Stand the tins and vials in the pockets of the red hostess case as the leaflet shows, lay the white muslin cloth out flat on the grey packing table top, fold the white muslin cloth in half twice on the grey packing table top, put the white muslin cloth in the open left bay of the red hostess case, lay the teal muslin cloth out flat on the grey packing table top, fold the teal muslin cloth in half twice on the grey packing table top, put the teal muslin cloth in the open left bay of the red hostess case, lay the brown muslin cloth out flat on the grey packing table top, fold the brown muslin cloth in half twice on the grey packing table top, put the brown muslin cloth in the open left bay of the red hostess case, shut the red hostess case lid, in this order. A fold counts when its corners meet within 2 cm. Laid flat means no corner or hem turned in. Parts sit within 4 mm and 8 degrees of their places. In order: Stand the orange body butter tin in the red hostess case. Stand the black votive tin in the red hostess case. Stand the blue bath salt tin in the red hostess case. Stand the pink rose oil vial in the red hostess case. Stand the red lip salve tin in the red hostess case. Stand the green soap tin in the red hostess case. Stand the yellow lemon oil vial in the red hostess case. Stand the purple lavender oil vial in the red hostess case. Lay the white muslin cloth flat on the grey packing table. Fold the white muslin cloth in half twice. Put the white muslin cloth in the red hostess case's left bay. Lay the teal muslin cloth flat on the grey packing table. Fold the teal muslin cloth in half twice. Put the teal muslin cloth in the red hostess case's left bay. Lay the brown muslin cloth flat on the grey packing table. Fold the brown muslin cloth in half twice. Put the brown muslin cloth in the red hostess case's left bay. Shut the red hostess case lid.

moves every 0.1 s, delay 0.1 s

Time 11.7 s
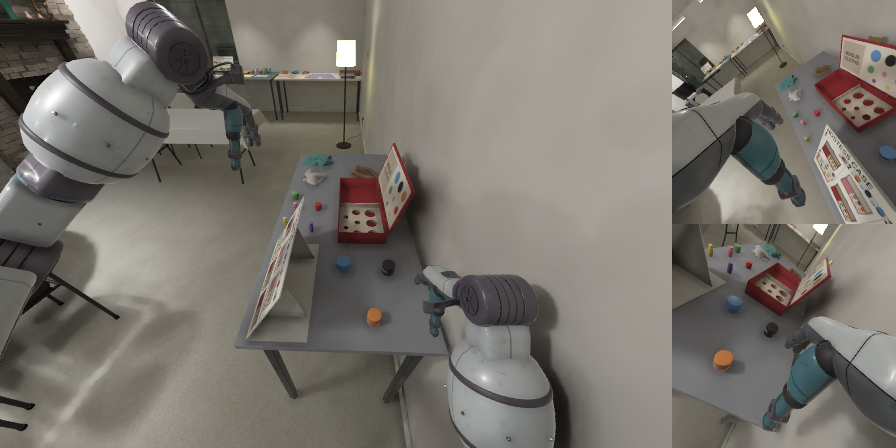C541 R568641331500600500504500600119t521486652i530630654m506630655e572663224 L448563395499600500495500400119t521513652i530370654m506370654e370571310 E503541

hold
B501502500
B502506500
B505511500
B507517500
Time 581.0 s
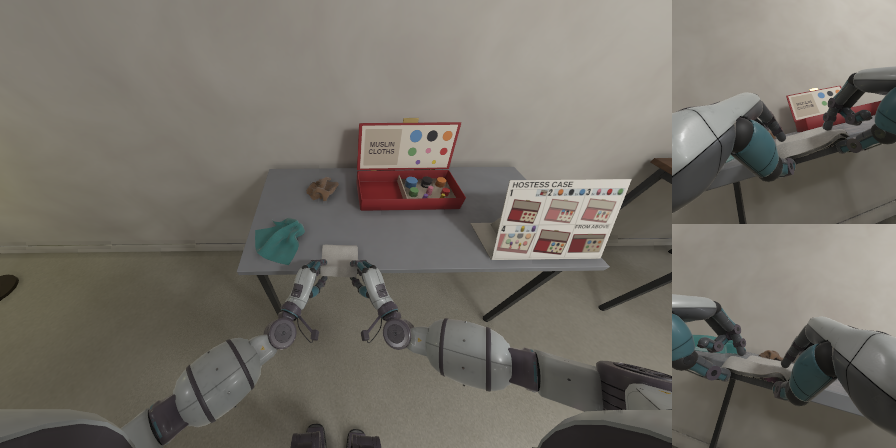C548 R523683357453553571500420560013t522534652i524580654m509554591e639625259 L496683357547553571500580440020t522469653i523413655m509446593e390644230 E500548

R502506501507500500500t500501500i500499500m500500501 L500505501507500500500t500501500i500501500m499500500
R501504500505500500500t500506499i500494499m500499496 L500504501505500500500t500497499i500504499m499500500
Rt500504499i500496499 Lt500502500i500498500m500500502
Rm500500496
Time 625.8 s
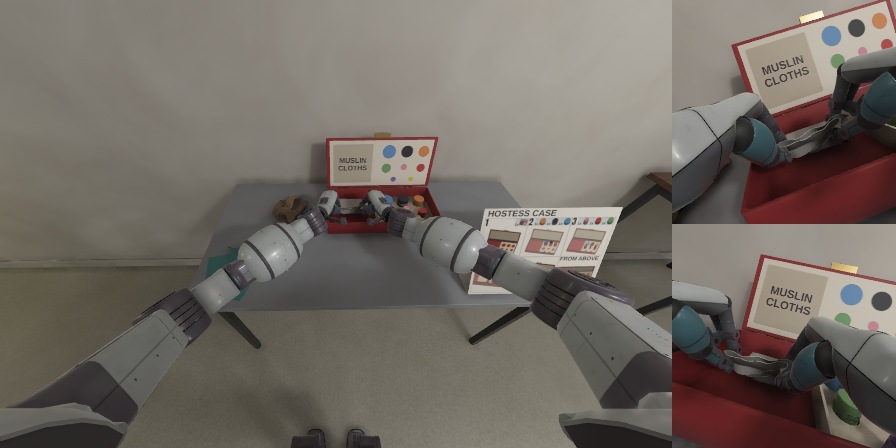C548 R536674430460581542501454589000t521546655i524568656m509555579e626610298 L510673430531584544500546411000t519454655i525434655m509445582e415631298 E500548

R500502503497500500500 L500502504497500500500
R500502503498500499500 L500502504497500500500
R500503503498500499500 L500503502
R500501503498500500500 L499502502499500500500
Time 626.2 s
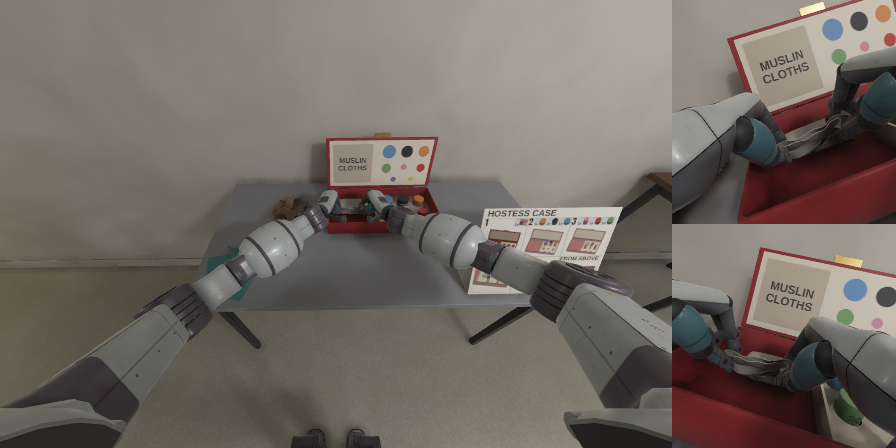C548 R536675432460583539500457590000t521546655i524568656m509555579e626608301 L510675432531586540500542409000t519454655i525434655m509445582e416630300 E500548

R500501502 L499501502499500500500
R500501501499500500500 L500500502499500500500e497494506
Le497495505
hold
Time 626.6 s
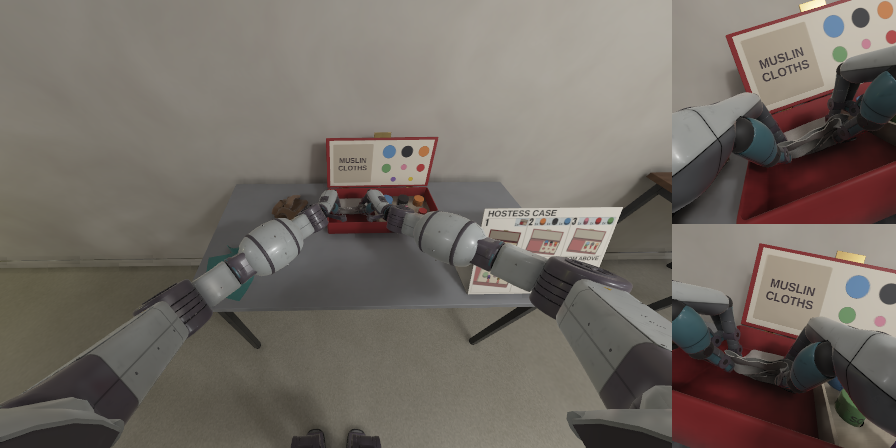C548 R535676432460583538500459591000t521546655i524568656m509555579e625606303 L510675432531587539500541409000t519454655i525434655m509445582e416628301 E500548

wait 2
Ri503484495 Lt503487496
Rt501512496i502489497m500500503 Lt503492497i501505498m500500503
Rt500501498i500501499m500500507 Lt503500498i499493501m500500507
Rt500495498i499509499m500497510 Lt502505498i498489500m500500508
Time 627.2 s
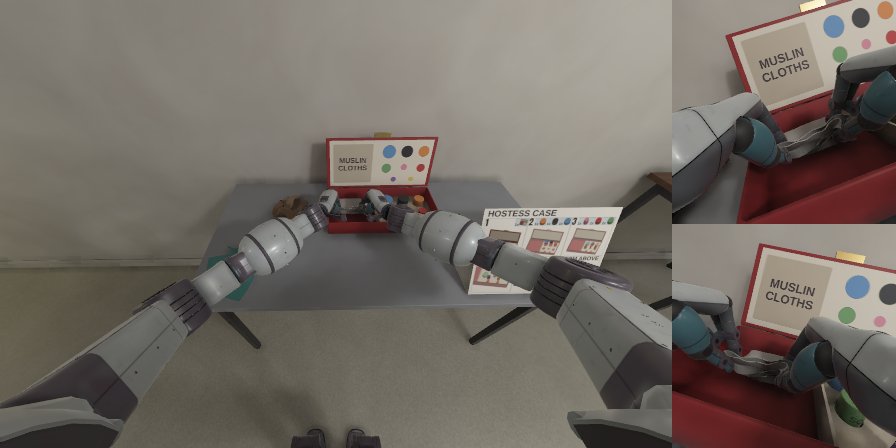C548 R535676432460583538500459591000t522546655i525567656m509555579e625606303 L510675432531587539500541409000t519454655i525435655m509445582e416628302 E500548

Rt500495498i498513500m500498510 Lt502507499i498489499m500500507
Rt500495499i498515499m500500507 L500500500i499493499m500500505
Rt500497500i499505499m500500503 Li500498500m500500502
Ri500498499m500501502 Lt500501500m500500501
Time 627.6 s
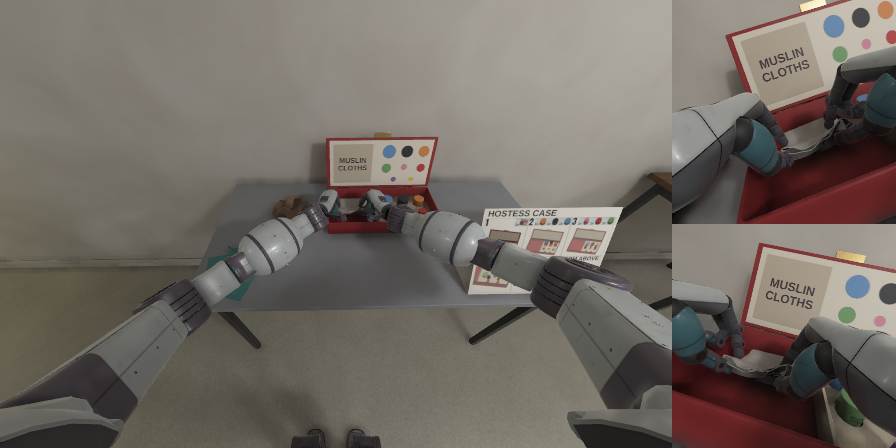C548 R536676432460584537500459591005t521540653i523578655m509553591e625606303 L510675432531587539500541409005t521460653i524424655m509445592e415628302 E500548

Rt500500501i500496500
R501499500t500501500 L500499499
R501497499t500501500 L500497498
R503495496 L499495497
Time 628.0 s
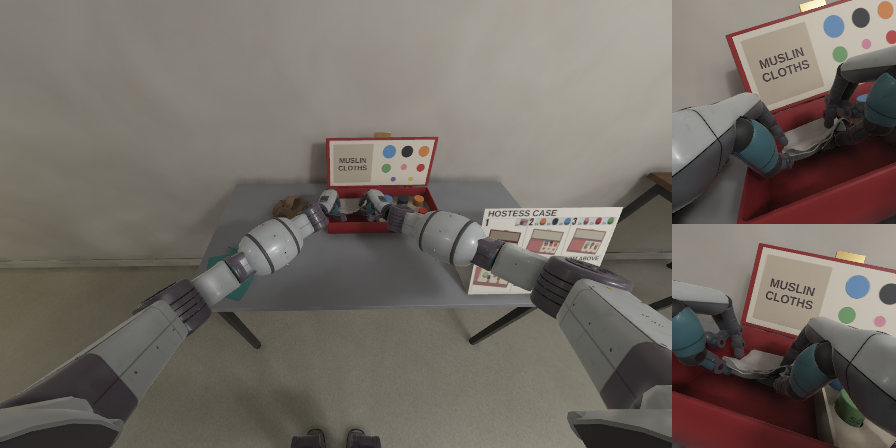C548 R536675432460584537500459591006t521539653i523577655m509554593e625606303 L510675432531587539500541409006t521461653i524424655m509445592e415628302 E500548

R504494493 L499495494
R506494492 L499494492
R507494491e511492496 L499494491
R507493491 L498492491
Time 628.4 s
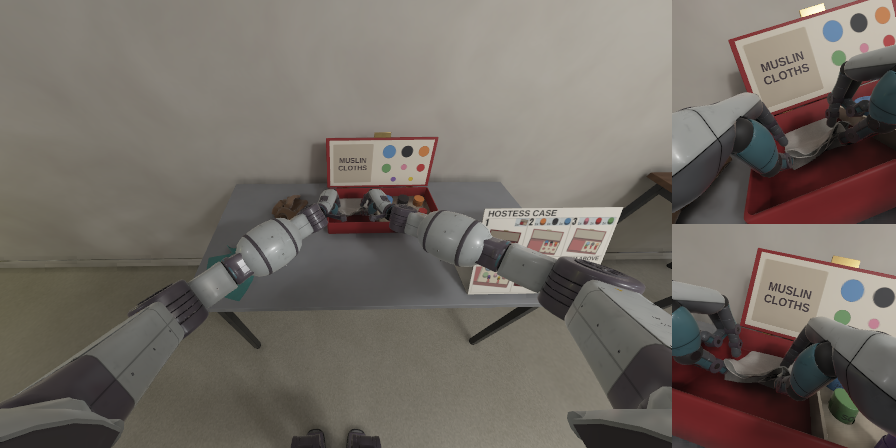C548 R537673430460583538500459591005t521540653i523577655m509554593e629605301 L510673430531587539500541409006t521461653i524424655m509445592e413628301 E500548

R508492491 L499491491
R507491491 L499491491
R506488492 L499489492
R505485493 L499485493
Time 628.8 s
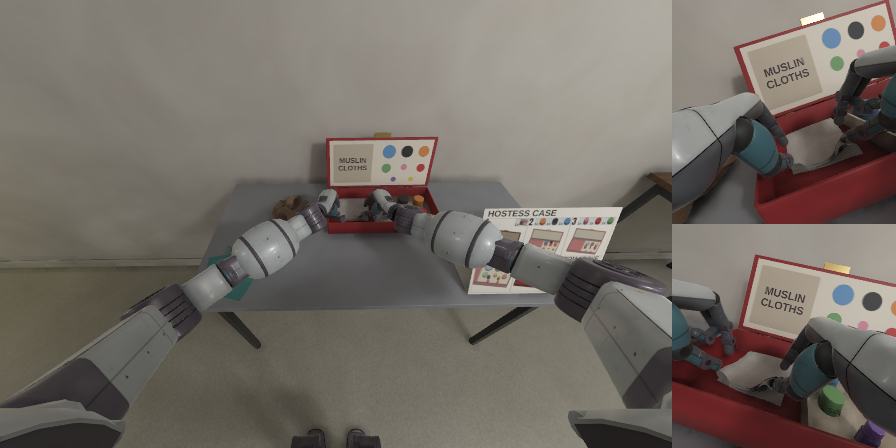C548 R540670426460583538500459591005t521540653i523577655m509554593e634601299 L509669426531587539500541409006t521461653i524424655m509445592e410628299 E500548

R502483492 L499483493
R502481493 L500480493
R501478493 L500478493
R500476493e512482500 L500476493e489490505
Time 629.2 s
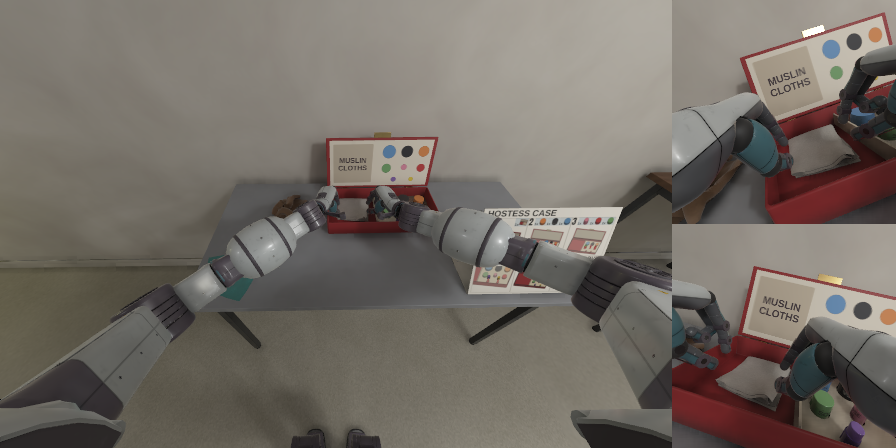C548 R542662423460583538501459591005t521540653i523577655m509554593e638597297 L509662423531587539500541409006t521461653i524424655m509445592e407627298 E500548

R501475493 L500475493e489489506
R500476494 L500476494e492491505
R500480495 L500480495499501500500e494494503
R499485497 L500485497e496495503
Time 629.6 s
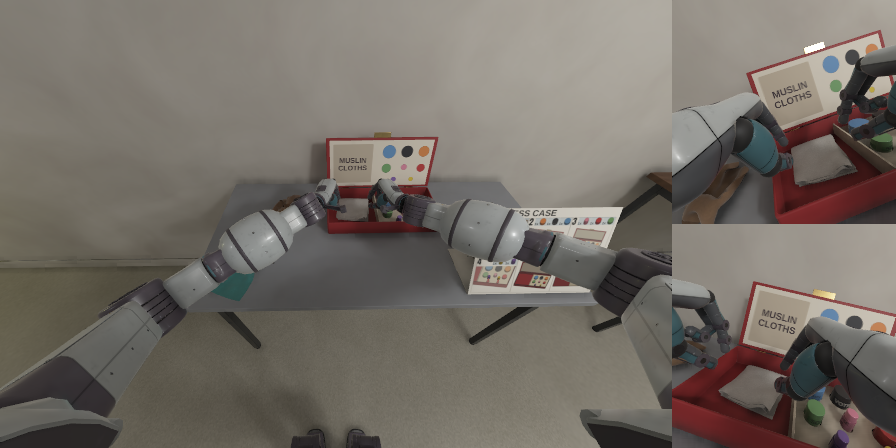C548 R542652420460583538501459591005t521540653i523577655m509554593e643590297 L509651420531587539500541409006t521461653i524424655m509445592e403623300 E500548

R500491499 L500491499e498496502
R501496500 Le499498501
L501499500
hold
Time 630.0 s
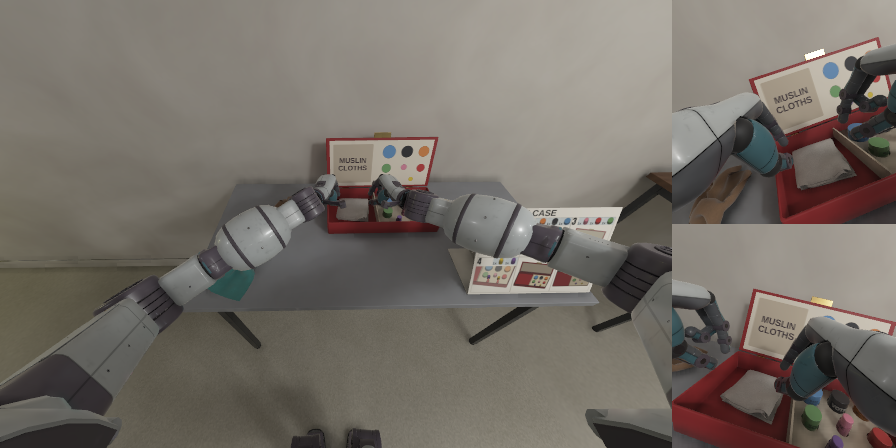C548 R542647419460583538500459591005t521540653i523577655m509554593e644587297 L508647419531587539500541409006t521461653i524424655m509445592e402622301 E500548

R500500500
hold
hold
B499501500
B498504500
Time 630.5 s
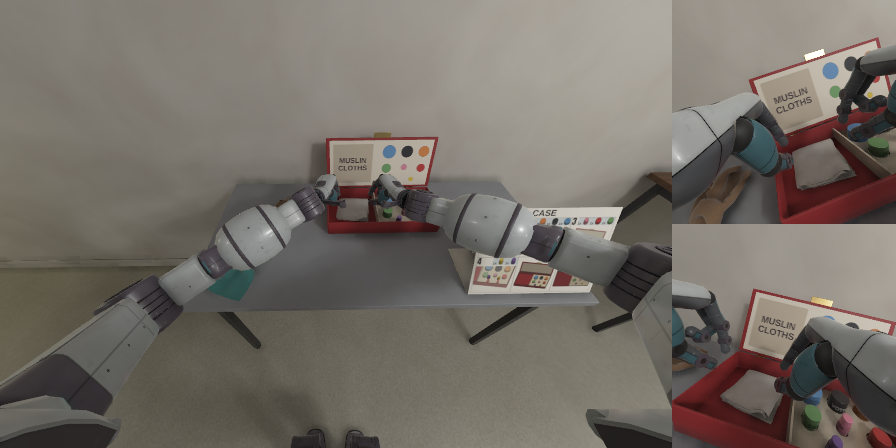C548 R542647419460584537500459591005t521540653i523577655m509554593e645587297 L509647419531587539500541409006t521461653i524424655m509445592e402622301 E500548

B496508500
B494513500
B491517500
B489521500
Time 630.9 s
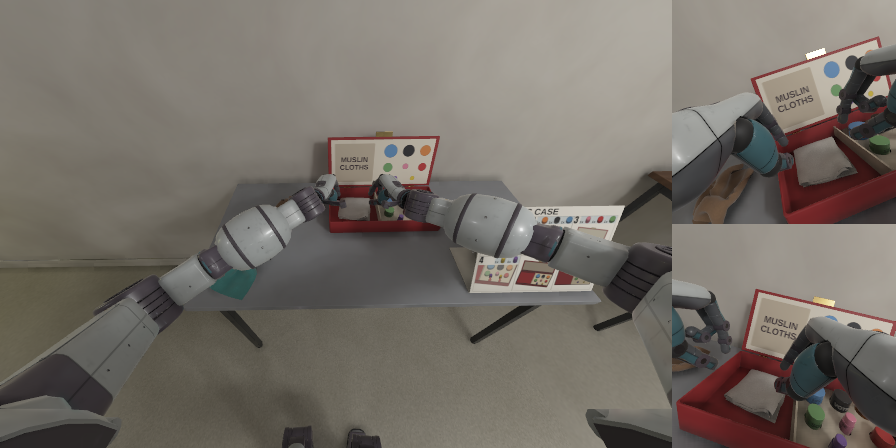C548 R542648419459583537500459591005t521540653i523577655m509554593e644587296 L508647419531587538500541409006t521461653i524424655m509445592e401622300 E500548

B487525500
B486528500
B485531500
B483533500
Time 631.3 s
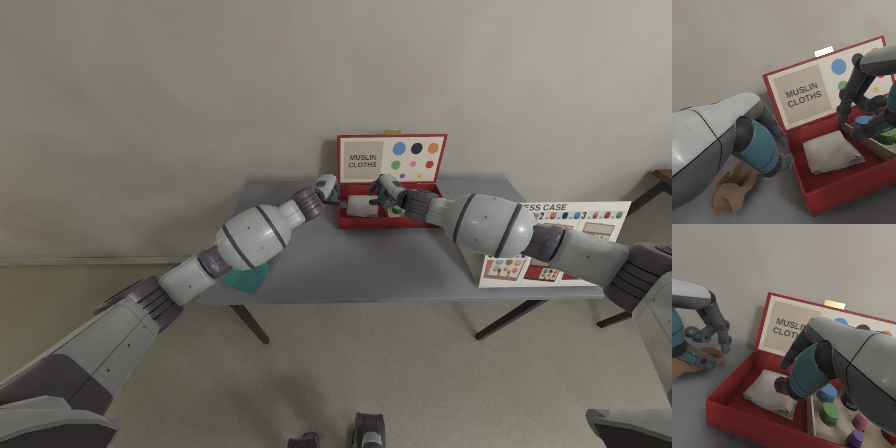C548 R542647419460583537500459591005t521540653i523577655m509554593e643587296 L508647419531587539500541409006t521461653i524424655m509445592e400622300 E500548

B482535500
B481536500
B481538500
B481539500
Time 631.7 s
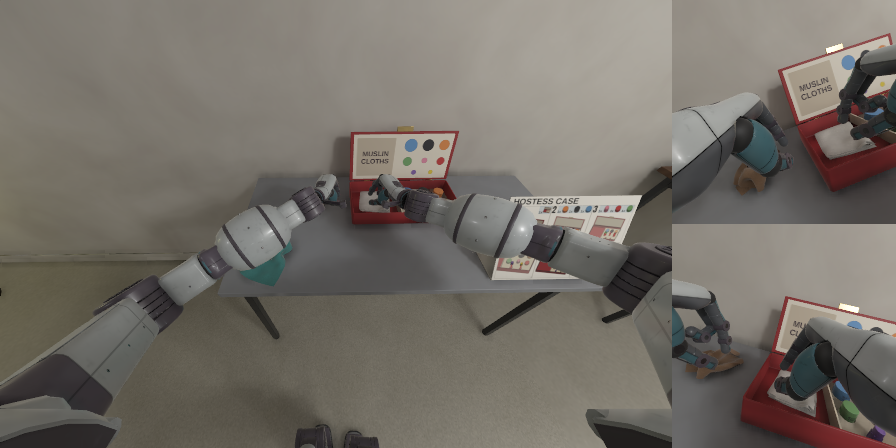C548 R542647419460584537500459591005t521540653i523577655m509554593e642587296 L509647419531587539500541409006t521461653i524424655m509445592e400622299 E500548

B481538500
B481538500
B481537500
B482535500
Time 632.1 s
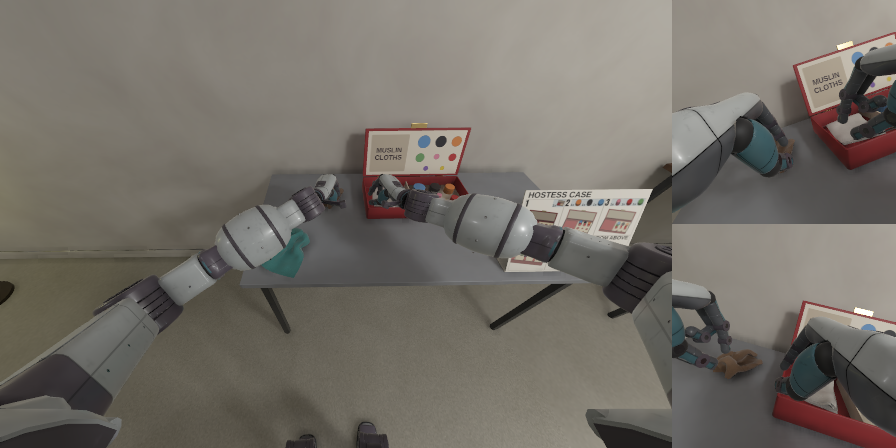C548 R542647419460584537500459591005t521540653i523577655m509554593e645587297 L509647419531587539500541409006t521461653i524424655m509445592e402622300 E500548

B483533500
B484531500
B485528500
B487525500
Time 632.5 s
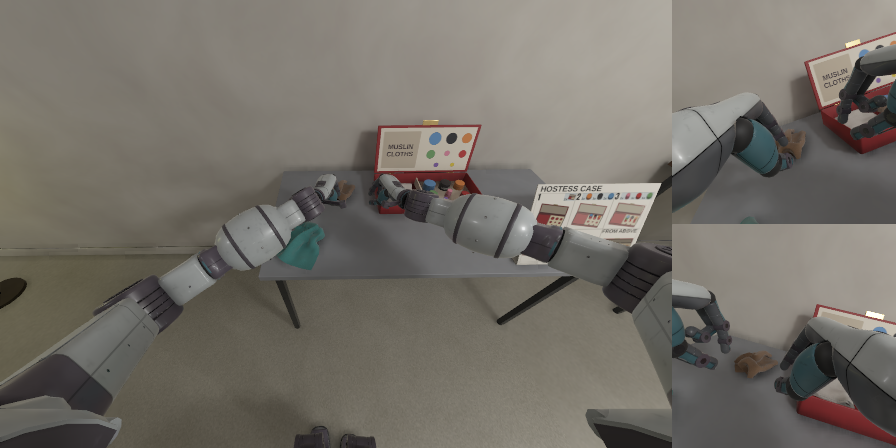C548 R542647419460584538500459591005t521540653i523577655m509554593e645587297 L509647419531587539500541409006t521461653i524424655m509445592e402622301 E500548

B489521500
B492517500
B494513500
B496509500
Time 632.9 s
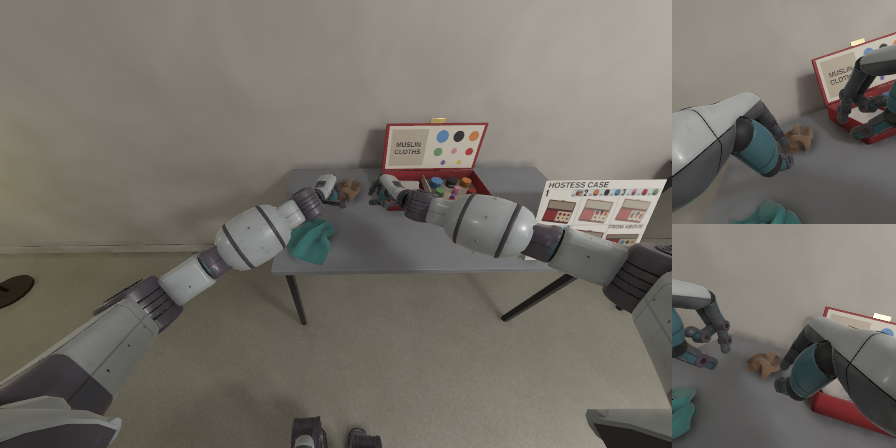C547 R542647419460584538500459591005t521540653i523577655m509554593e645587297 L509647419531587539500541409006t521461653i524424655m509445592e402622301 E500548

B497505500
hold
hold
hold
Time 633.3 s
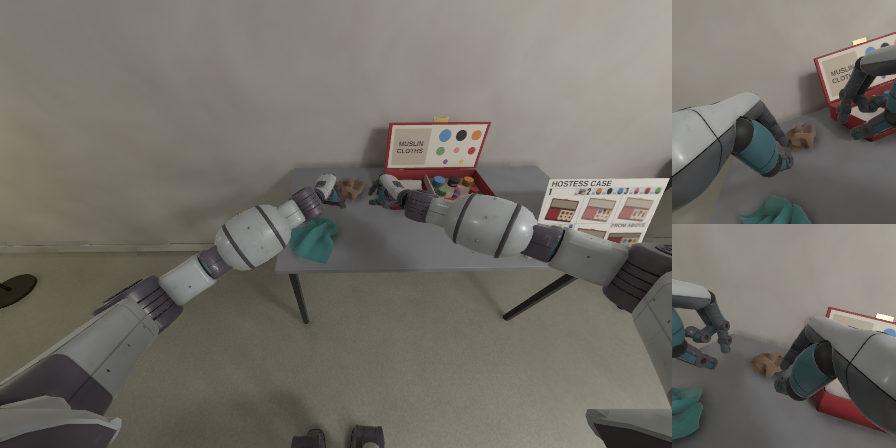C548 R542647419460584537500459591005t521540653i523577655m509554593e645587297 L509647419531587539500541409006t521461653i524424655m509445592e402622300 E500548

hold
hold
hold
hold
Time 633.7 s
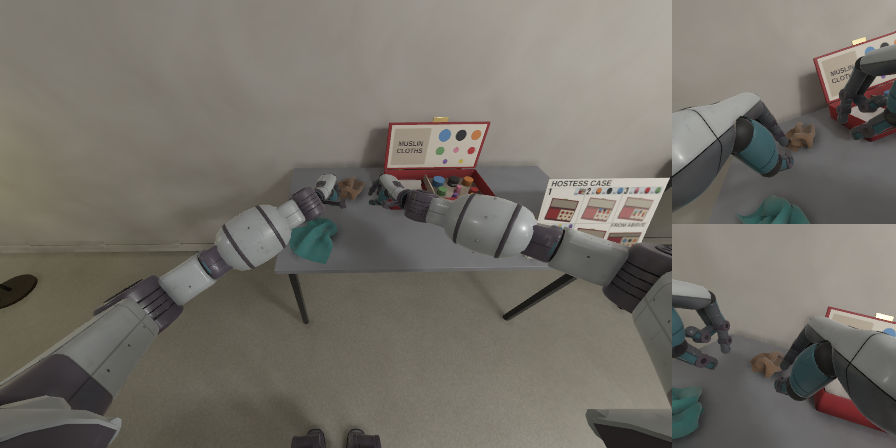C548 R542647419460584537500459591005t521540653i523577655m509554593e644587297 L509647419531587539500541409006t521461653i524424655m509445592e402622300 E500548

hold
R500500499 L500500500
R498500495t500496500i500504500 L496500498500502501500t500503500i499496500
R496500490t500493500i499507500 L490500496500505502500t500507500i499493500
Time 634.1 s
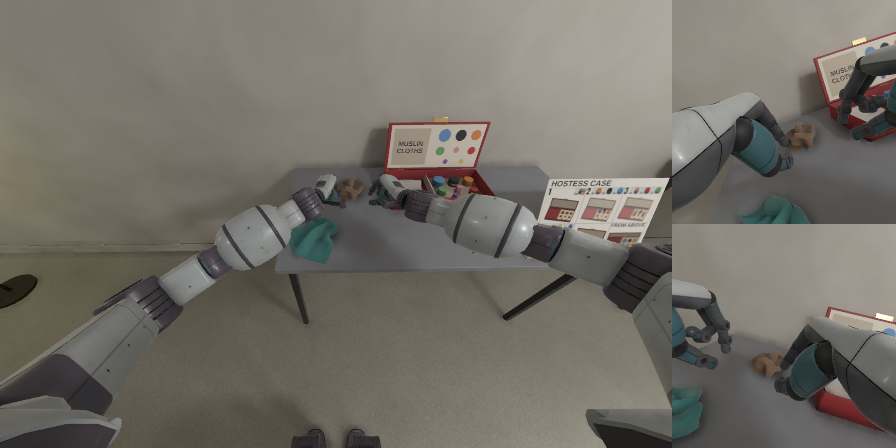C548 R542647418460584537500459591006t521540653i523577655m509554593e644587297 L509647419531587538499541409006t521461653i524424655m509445592e402622300 E500548

R493500483501500500500t500490500i499510500 L483499493501507503500t500510500i499490500
R491500478t500489500i499511500 L478499491501510504500t500511500i499489500
R488502473501500499500t500488500i499511500 L475500490501512505500t500511500i498489499
R486502470502500499500t500490500i499510500e504508490 L472500489502514505500t500511500i498489499e461469495
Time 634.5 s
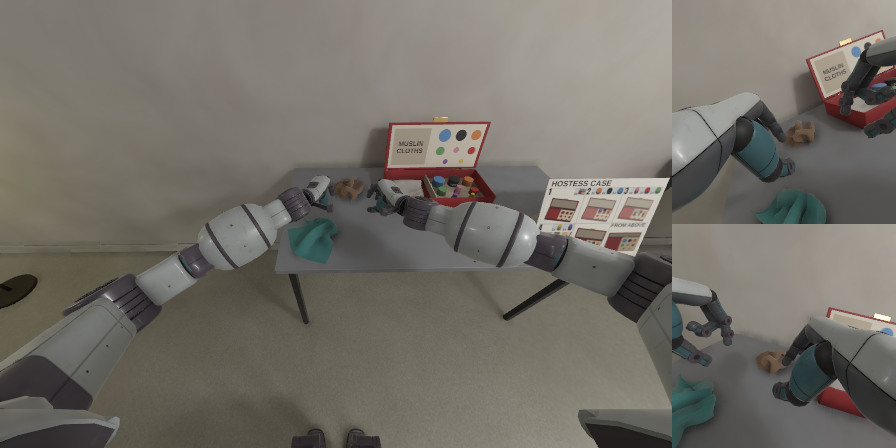C548 R539647411460583538500458591023t521528653i522588655m509554593e646590293 L501647415531588536486542410023t521472653i522412655m509445593e393617299 E500548

R484504469 L471501489502515505500t500509500i499491500e460465495
R484504470501500499500 L471501490502515505500e463463495
R483505470501500499500 L473501491503515505500e468462496
R482506470 L473502491503515505500e470460498
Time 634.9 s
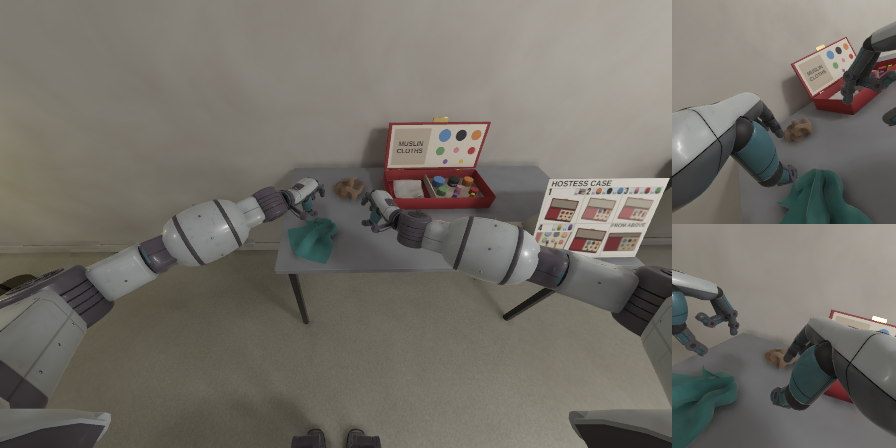C548 R532649398462583540500456590035t521520653i522596655m509554593e647593289 L489648411530589533464543417038t521482653i521402655m509445593e377604297 E500548

R481507471501500499500 L474502492503515505500e473458500
R481507472502500499500 L474503493504514505500e477455503
R479506474 L474503494505514505500e480452505
R478508474501501499500 L474506494505514504500e484449508
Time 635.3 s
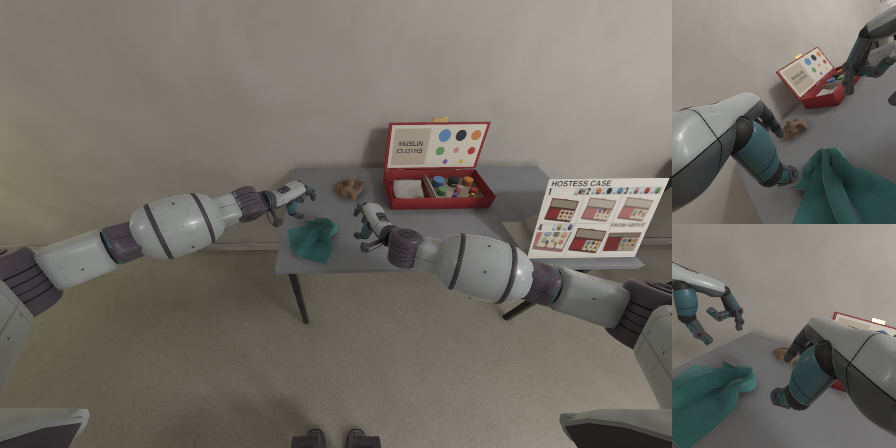C548 R524651385462583542499454589035t521520653i522596655m509554593e646599286 L478649407530589533445545430039t521482653i521401655m509445593e366587296 E500548

R479509477501501499500 L475508495505513504500e490448512
R480509479502500499500 L476507497505512504500
R479510479 L477509496505512504500
R478512478501501499500 L476512496506512504500
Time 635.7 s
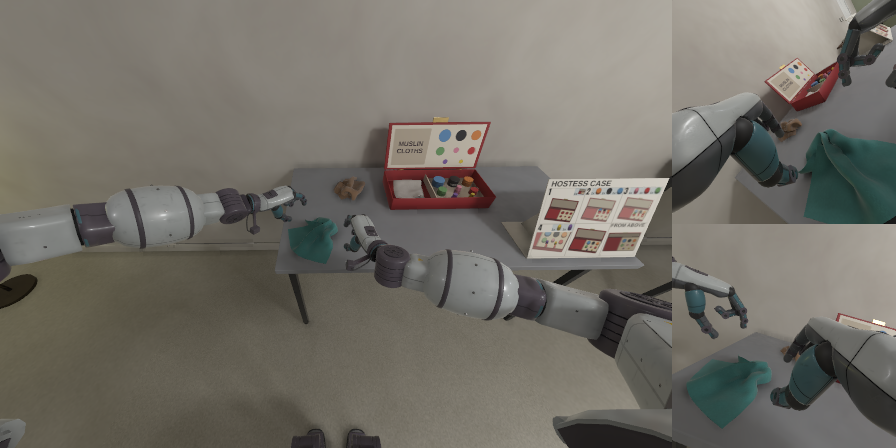C548 R515655375464582544499452588035t521520653i522596655m509554593e642606285 L468652405531588536430547446039t521482653i521401655m509445593e361568299 E500548

R477514479502501499500 L477515496507513504500
R475515480 L478517497507513504500
R475518483501500499500e481520499 L481518498507513504500
R477520486501501499500e480519500 L484520498507513504500
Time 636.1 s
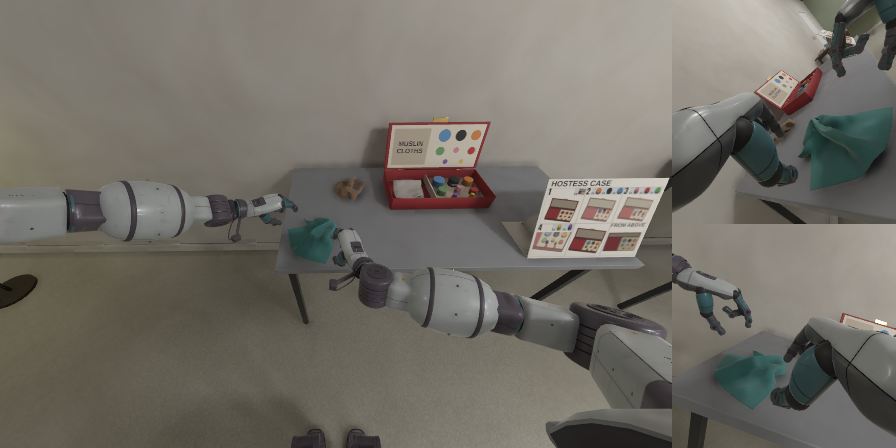C548 R505661367465582546499451587035t521520653i522596655m509554593e635616283 L458658403534585539420548465039t521482653i521401655m509445593e363555304 E500548

R480525490501501500500e480519498 L488524499508514503500
R483528494e482519497 L490528500508513503500
R488528498e485515497 L493530501507512502500e513521510
R492525500e489511497 L495530502505510501500e512527507
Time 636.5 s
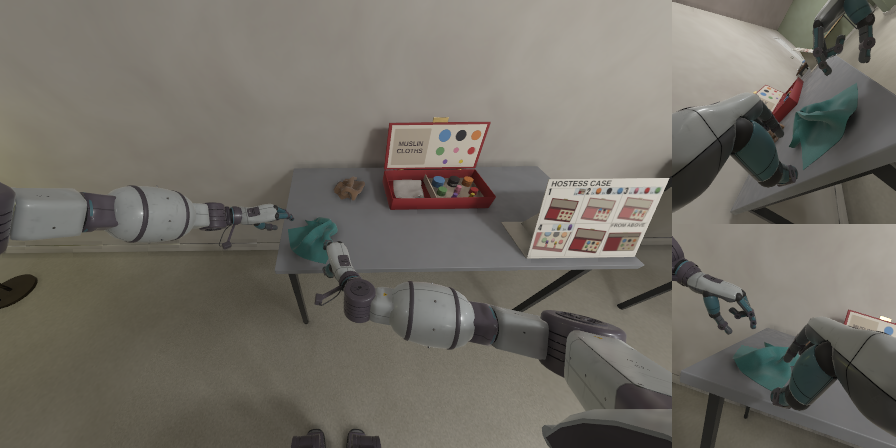C548 R497670363466581547500450587035t521520653i522596655m509554593e626624283 L453667403538582542413548485039t521482653i521401655m509445593e367558309 E500548

R495519501 L497525502504507501500
R497515499 L498521501502505501500
R499508500 L500511501502503500500
L500504500501501500500
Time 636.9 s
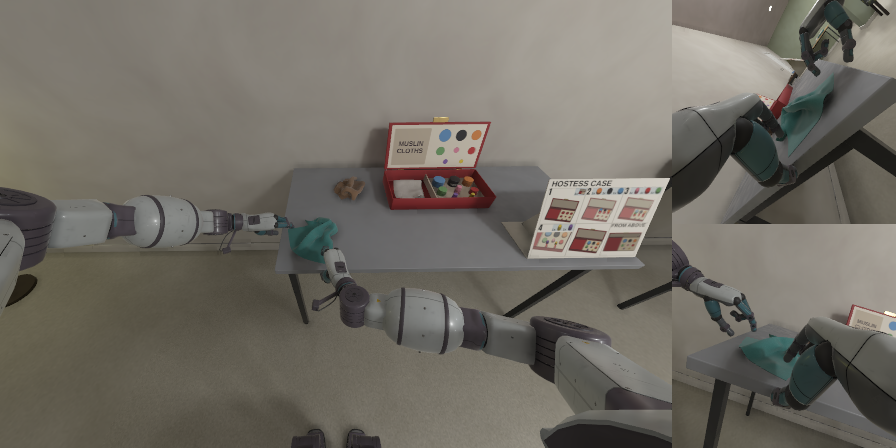C548 R495680363466581547500450587035t521520653i522596655m509554593e622628281 L452678403543580542412547499039t521482653i521401655m509445593e372567311 E500548

hold
hold
Rt500501500i500499500 L500500499500500501500i500501500
R500498501495500500500t500497500i500502500 L502500498500500503500t500503500i500497500
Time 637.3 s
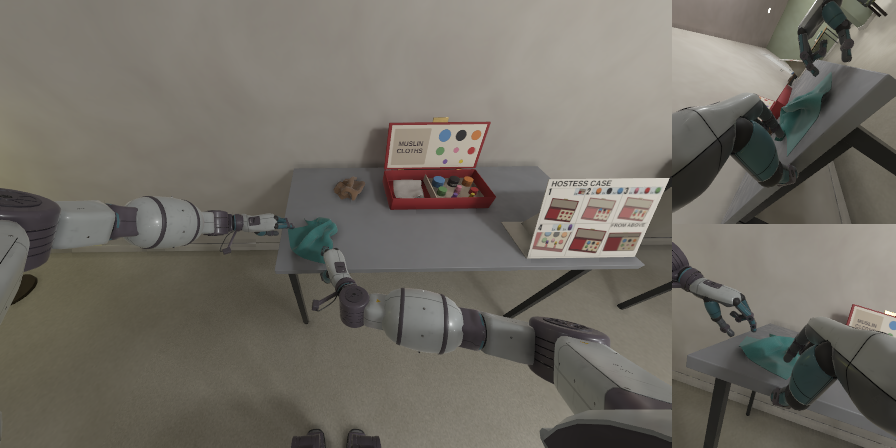C548 R495680363466581547500450587035t521520653i522596655m509554593e622628281 L452679403543580543412547500039t521482653i521401655m509445593e373568312 E500548

R500497502491500500500t500494500i500506500 L503499497500500505500t500504500
R500499503t500494500 L504502498500500504500
R500506502497500499500 L504506500
R500511502e498500503 L504510500i500499500
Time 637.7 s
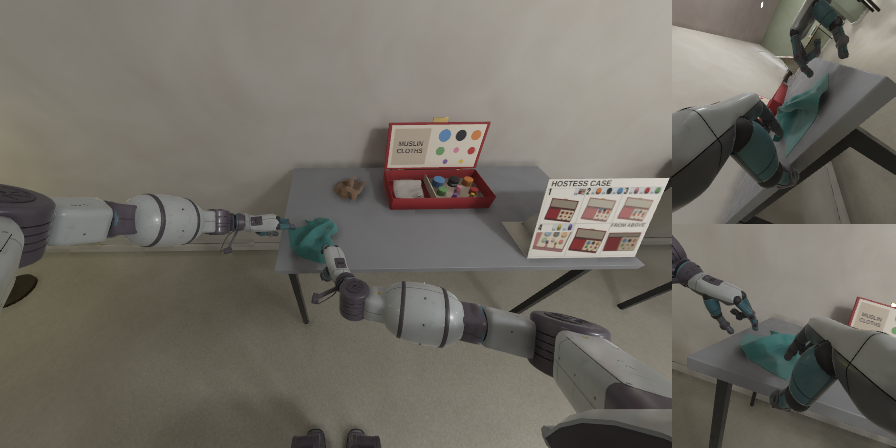C548 R495680364466585540500457590043t521515653i522602655m509554593e622626283 L453680403538582543409542500044t521486653i521399655m509445593e372566312 E500548

R500510504 L502509501
R500510503 L501509500
R500510501 L501508499
R500507500 L501505500
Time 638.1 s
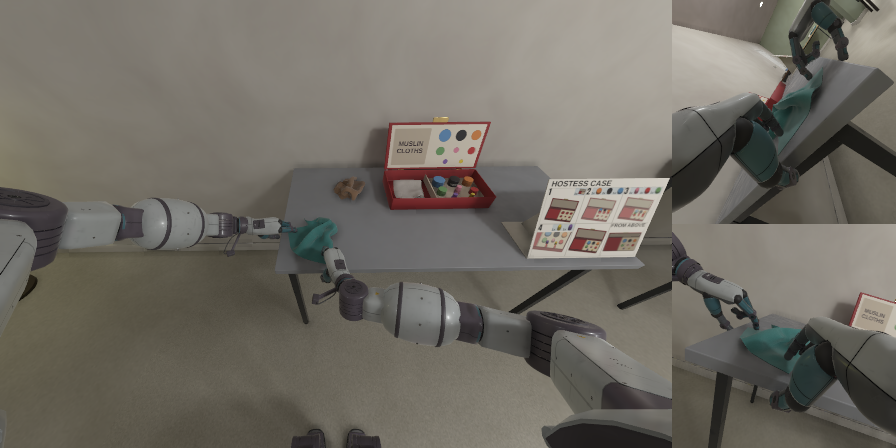C548 R495684364466585540500458591043t521514653i522602655m509554593e621627283 L454684402538582543409542500044t521486653i521398655m509445593e374569313 E500548

R501504500 L500503500
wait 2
R500501500
Ri499499499
hold
